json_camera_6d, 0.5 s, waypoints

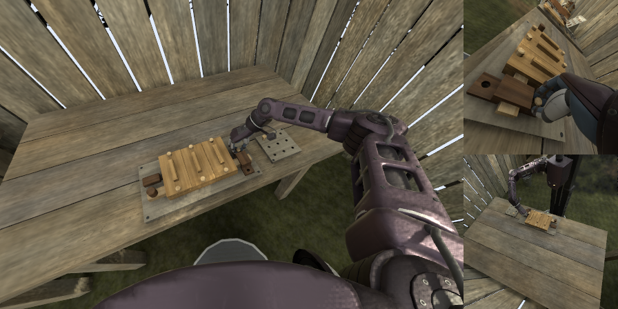R 28 -21 619, 0 58 81, -99 13 -9, 10, tips 13 28 103, 22 53 106, 4 48 103, -8 35 48, -19 34 44. Base. Camera 537, 0 -58 -82
{"arm": {"position": [0.028, -0.021, 0.619], "rotation": [0.154, 0.805, -0.573, -0.988, 0.128, -0.086], "gripper": 0.010, "thumb": [0.013, 0.028, 0.103], "index": [0.022, 0.053, 0.106], "middle": [0.004, 0.048, 0.103], "ring": [-0.008, 0.035, 0.048], "little": [-0.019, 0.034, 0.044]}, "base": [0.000, 0.000, 0.000]}

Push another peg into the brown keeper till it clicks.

{"arm": {"position": [0.028, -0.020, 0.620], "rotation": [0.155, 0.804, -0.574, -0.988, 0.129, -0.086], "gripper": 0.019, "thumb": [0.013, 0.023, 0.104], "index": [0.021, 0.056, 0.106], "middle": [0.005, 0.055, 0.105], "ring": [-0.008, 0.035, 0.050], "little": [-0.018, 0.034, 0.044]}, "base": [0.000, 0.000, 0.001]}
